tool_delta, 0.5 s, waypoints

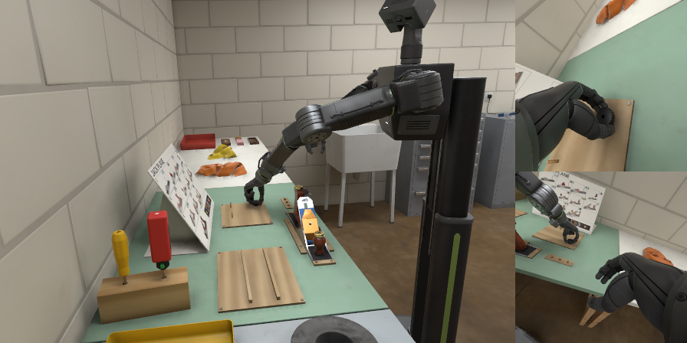R 253 330 1494, -2 93 -38, -100 0 6, 32, tips 12 17 104, 20 62 105, 5 62 106, -8 34 56, -18 34 49. L -24 483 1289, 0 100 0, 79 0 -61, 29, tips 13 -17 105, 20 -58 106, 5 -59 106, -8 -34 56, -18 -33 50. Base. Camera 1357, -1 27 96, 100 3 0

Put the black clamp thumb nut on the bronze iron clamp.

R500500500501499499501t499500500i500500500m500500500r500500500l500500499 L500501500500501500483t501483496i499509498m500509497r500500496l501500496
